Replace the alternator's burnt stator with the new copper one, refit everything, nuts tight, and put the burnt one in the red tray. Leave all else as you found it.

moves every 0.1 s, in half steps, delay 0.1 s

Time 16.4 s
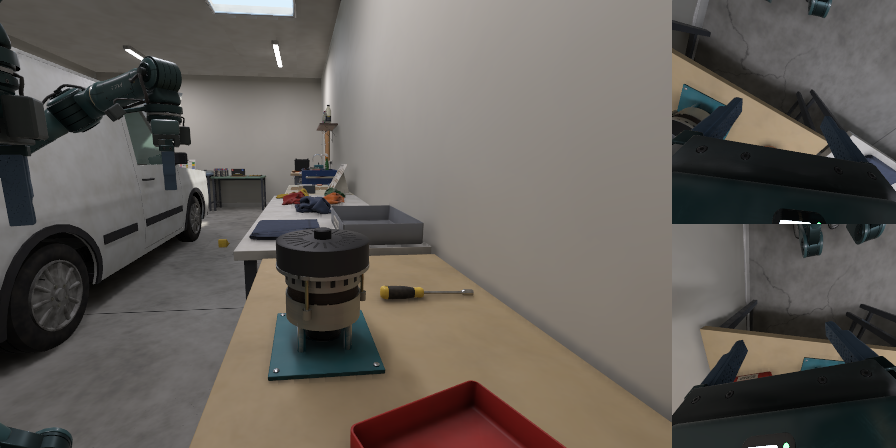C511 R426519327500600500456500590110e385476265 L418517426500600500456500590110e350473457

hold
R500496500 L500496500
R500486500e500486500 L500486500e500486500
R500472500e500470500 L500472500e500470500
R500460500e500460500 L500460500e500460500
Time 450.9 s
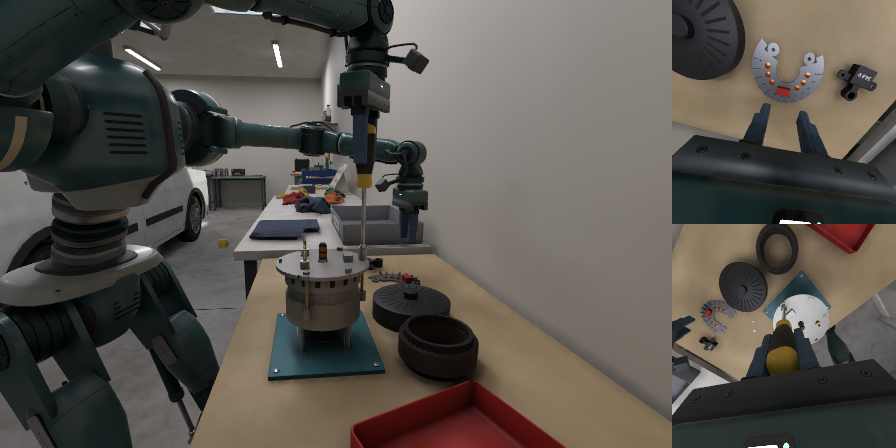C511 R516503393499600501457500410029e460455341 L551553461500600500478500598038e487488500

R500504500500510500500
hold
R501504498500508500500
R501504498500510500500
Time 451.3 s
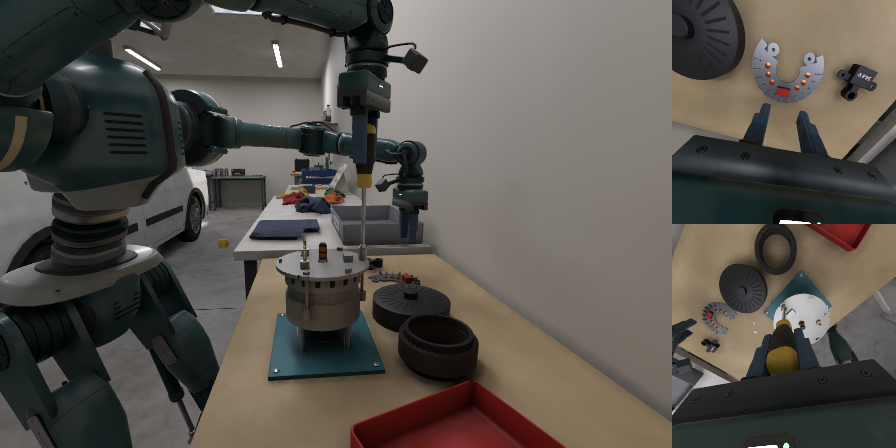C511 R516503393500600501453500411029e460455341 L551553461500600500478500598038e487488500

R501504498500512500500
R501504498500514500500
R501504498500516500500
R501504498500518500500
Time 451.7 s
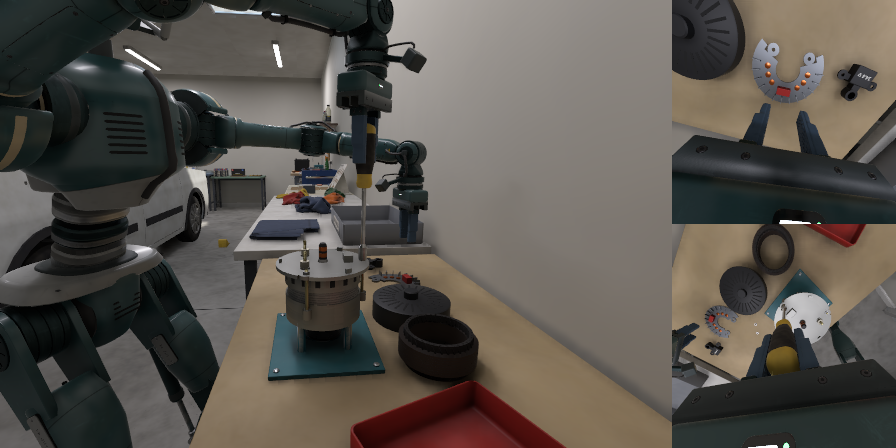C511 R516503393500600501447500415029e460455341 L551553461500600500478500598038e487488500

R502504501500518500500
R502504501500516500500
R501504498500514500500
R500500500500498500500
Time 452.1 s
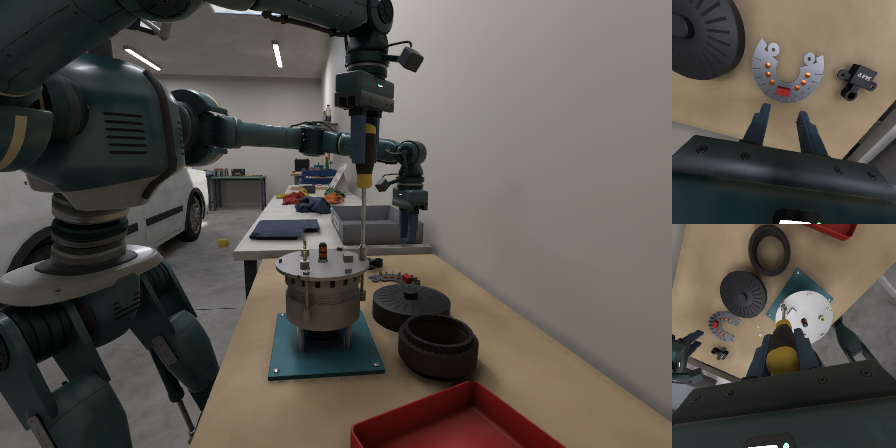C511 R516503393500600500442500418029e460454342 L551553461500600500478500598038e487488500

hold
hold
hold
hold
R500484500
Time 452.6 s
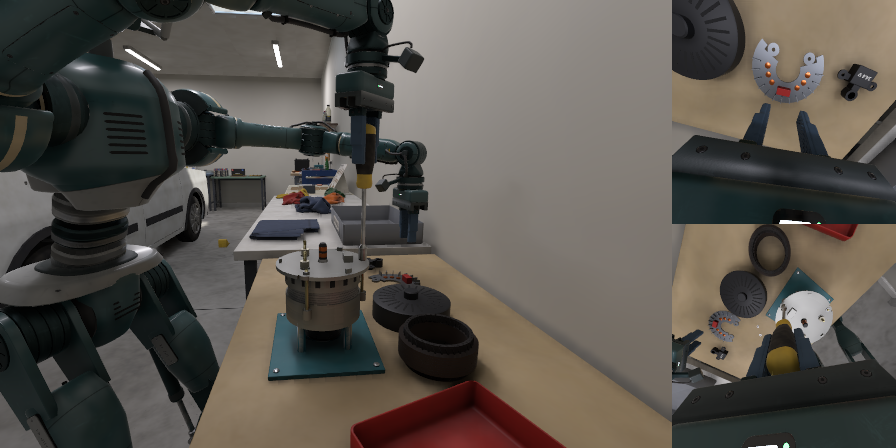C511 R516503393499600500443500418029e460455342 L551553461500600500478500598038e487488500

R500468500500496500500
R500464500501476498500
R500470500502452497500
R501466498501424496500
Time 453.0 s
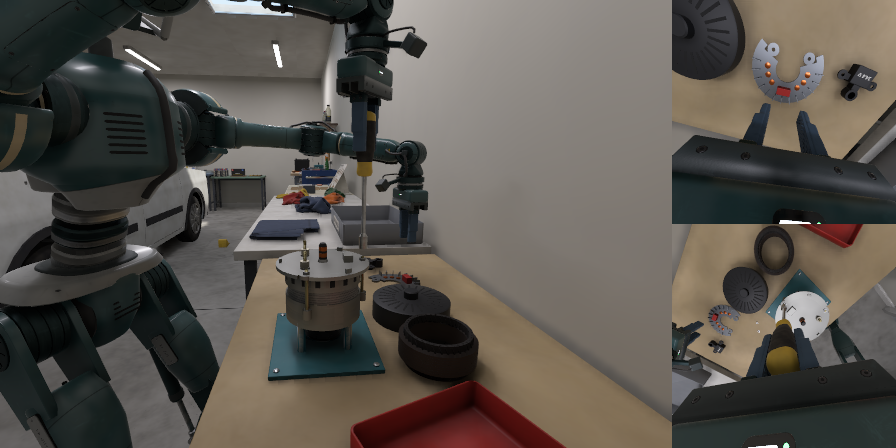C511 R516496393500600501466501406029e459453342 L551553461500600500478500598038e487488500

R498460499499406494500
R489466494500396493500
R479478484500392493500
R471490475499392494500
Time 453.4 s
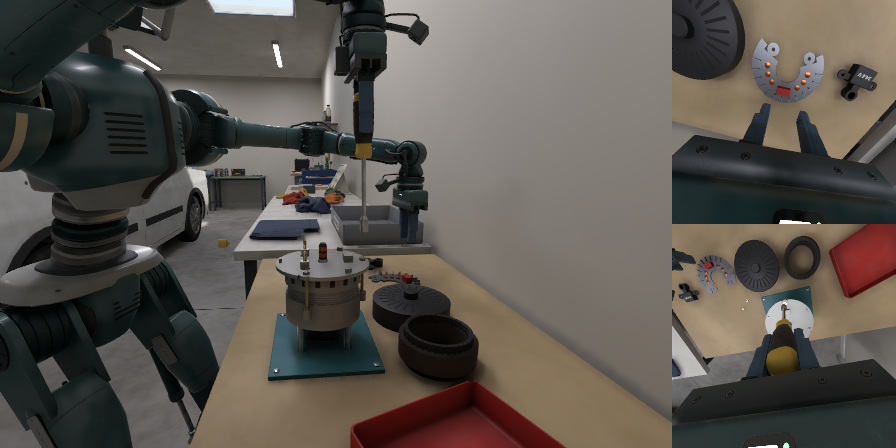C511 R513490390503600502541501409029e458452339 L551553461500600500478500598038e487488500

R465498473499394494500
R462500471498392493500
R462500471498394493500
R462500471496392492500e481510448
